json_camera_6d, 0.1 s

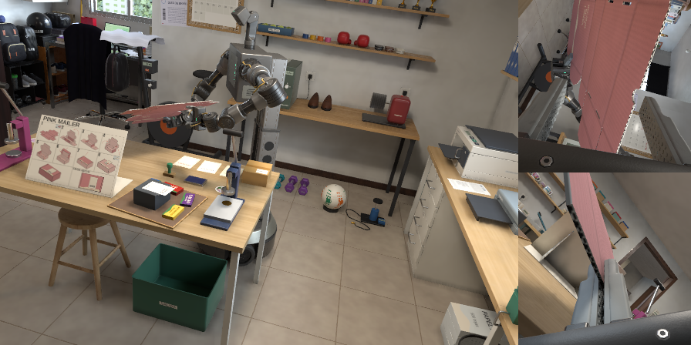R -568 -337 2399, -7 1 -100, -24 -97 1, 2. L -349 -284 1967, -65 -26 72, 2 -95 -32, 70. Base. Camera 914, 13 -90 -42
{"right": {"position": [-0.568, -0.337, 2.399], "rotation": [0.967, -0.243, -0.073, -0.243, -0.970, 0.007], "gripper": 0.002}, "left": {"position": [-0.349, -0.284, 1.967], "rotation": [-0.761, 0.190, -0.621, 0.024, -0.947, -0.320], "gripper": 0.070}, "base": [0.000, 0.000, 0.000]}

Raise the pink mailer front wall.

{"right": {"position": [-0.568, -0.338, 2.399], "rotation": [0.967, -0.245, -0.071, -0.244, -0.970, 0.012], "gripper": 0.000}, "left": {"position": [-0.352, -0.297, 1.967], "rotation": [-0.760, 0.188, -0.622, -0.006, -0.959, -0.283], "gripper": 0.050}, "base": [0.000, 0.000, 0.000]}
